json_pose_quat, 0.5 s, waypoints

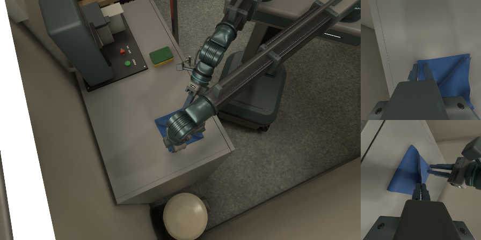R 685 -291 75, 66 -17 -73, 71 -17 68, 3. L 805 -289 14, 8 -13 -99, -71 -71 4, 16. Camera 969 -174 826, -32 -15 -94, -36 93 -2
{"right": {"position": [0.685, -0.291, 0.075], "rotation": [0.291, 0.733, 0.573, 0.224], "gripper": 0.003}, "left": {"position": [0.805, -0.289, 0.014], "rotation": [0.048, 0.922, -0.380, 0.061], "gripper": 0.016}}

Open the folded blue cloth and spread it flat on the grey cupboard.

{"right": {"position": [0.685, -0.290, 0.075], "rotation": [0.290, 0.733, 0.573, 0.223], "gripper": 0.006}, "left": {"position": [0.799, -0.296, 0.014], "rotation": [0.045, 0.922, -0.380, 0.065], "gripper": 0.002}}
